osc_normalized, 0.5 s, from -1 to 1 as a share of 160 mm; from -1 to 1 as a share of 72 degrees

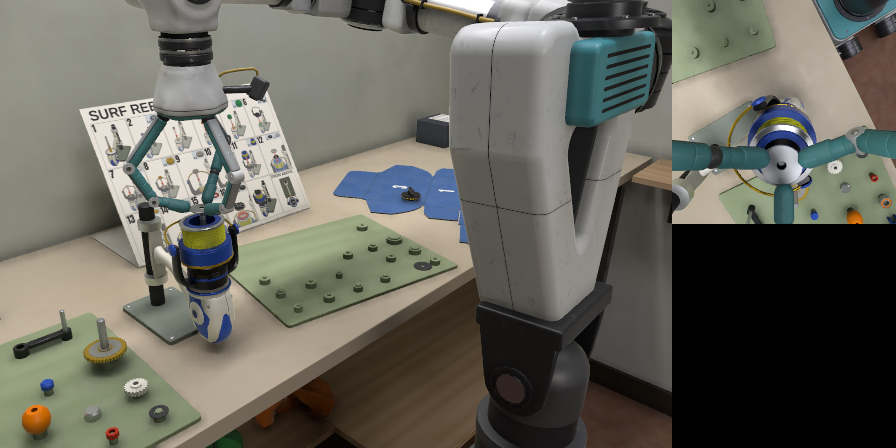R 400 156 185, 0 0 -100, -49 87 -1, 24, tips 0 -19 167, 16 9 167, -16 9 167. Camera -204 550 486, 63 -67 -39, -73 -69 1

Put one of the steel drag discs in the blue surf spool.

[0.001, 0.000, -0.054, 0.000, 0.000, 0.000, 0.89, 0.000, 0.000, 0.000, 0.005, -0.005, 0.006, 0.000, 0.000, 0.000]
